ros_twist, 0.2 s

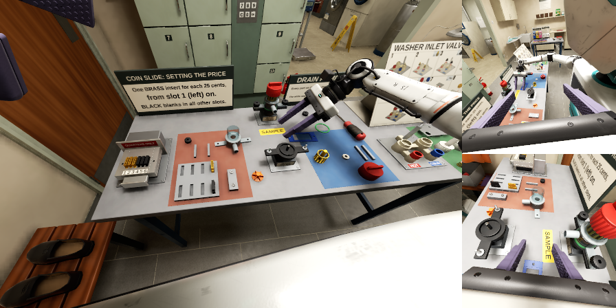R 537 -316 49, 12 63 -77, 98 -19 0, 69. L 295 73 426, 7 -89 -45, -100 -9 2, 128. Base. Head -13 52. Camera 144 -17 451, 61 -14 -78, -22 -98 0

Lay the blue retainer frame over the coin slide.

right_twist: {linear: {x: 0.000, y: 0.000, z: 0.000}, angular: {x: 0.00, y: 0.00, z: 0.00}}
right_gripper: {position: 0.069}
left_twist: {linear: {x: 0.000, y: 0.000, z: 0.000}, angular: {x: 0.00, y: 0.00, z: 0.00}}
left_gripper: {position: 0.128}
cmd_vel: {linear: {x: 0.000, y: 0.000}, angular: {z: 0.00}}
head: {pan: 0.00, tilt: 0.00}
